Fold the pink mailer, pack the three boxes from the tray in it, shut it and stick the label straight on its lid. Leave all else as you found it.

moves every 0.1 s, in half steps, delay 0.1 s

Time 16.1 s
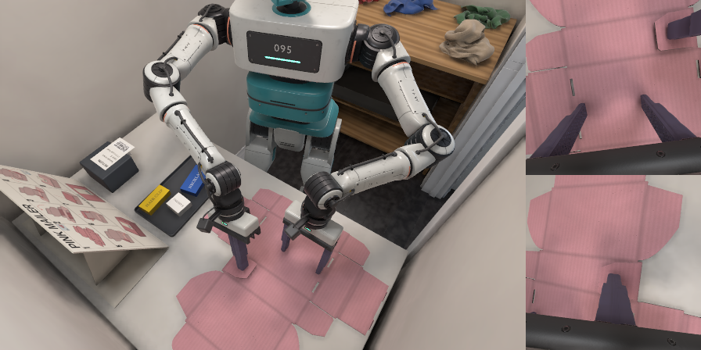C553 R483696322510592462423531556000e436616407 L521698328489598485419500558095e595639371

R489474505512500512500
R475458513514500518500
R466458521516500522500
R457470527515500520500
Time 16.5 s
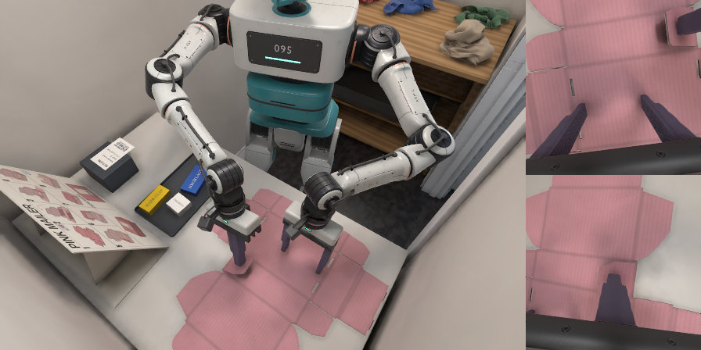C553 R480689325500595470421518558000e440611406 L521698328489598485419500558095e595639371

R454482535514500518500e495470504
R465490561519500509500e477470512
R486494589524500501500e461476517
R507502597519500498500e457478521
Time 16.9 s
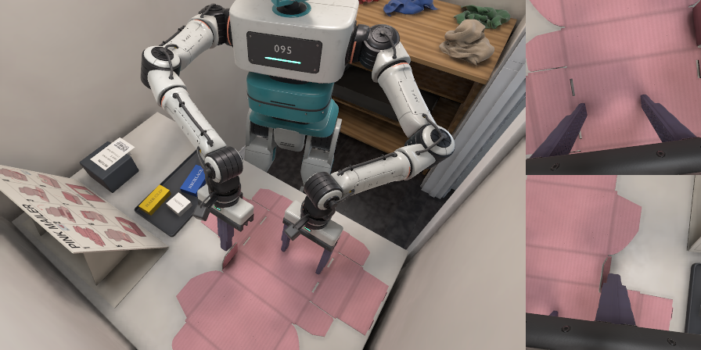C553 R472685336491598482419503559000e435604409 L521698328489598485419500558095e595639371

R525508594e461478521
R533510592e469478520
R535512592504500498500e477480517
R537512591
